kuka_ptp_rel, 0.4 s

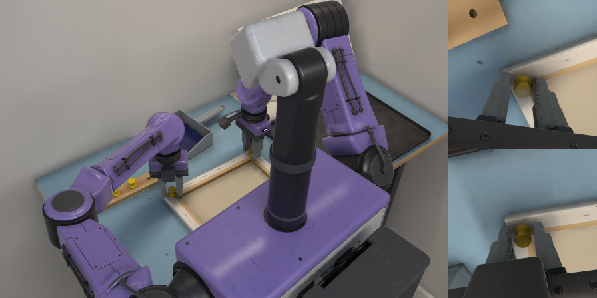R joints 143 13 -9 111 0 -37 99, 460 -341 37, 0 0 -100, -99 11 0, 31. L joints 86 3 84 75 -61 -100 -115, 489 -77 38, 0 0 -100, -62 -78 0, 31. Torso joints 742. Base. Camera -272 419 1005, 55 -49 -68, -67 -74 -1

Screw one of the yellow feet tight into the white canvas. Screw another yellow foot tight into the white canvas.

R: PTP_REL {A1 0.81, A2 9.72, A3 5.35, A4 0.00, A5 -18.29, A6 -4.04, A7 -29.44}
L: PTP_REL {A1 4.85, A2 -0.73, A3 -6.07, A4 0.21, A5 3.83, A6 5.84, A7 45.91}
